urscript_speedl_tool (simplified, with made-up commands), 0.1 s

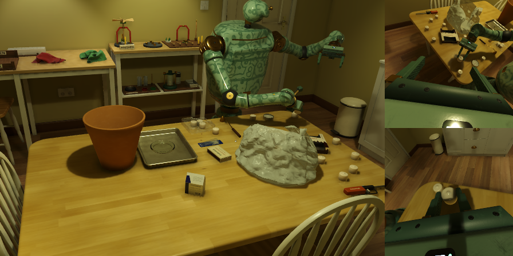R 634 724 1810, 57 54 61, 73 1 -68, 35. L 817 490 1946, -35 58 -74, -91 -1 42, 110. Base. Camera 810, 2 43 90, 100 -4 0

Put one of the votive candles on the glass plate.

right: speedl(in_tool([0.000, 0.000, 0.000, 0.00, 0.00, 0.00]), a=5)
right: rq_move(198)
left: speedl(in_tool([0.000, 0.000, 0.000, 0.00, 0.00, 0.00]), a=5)
left: rq_move(0)
set_base([-0.005, -0.016, -0.02])
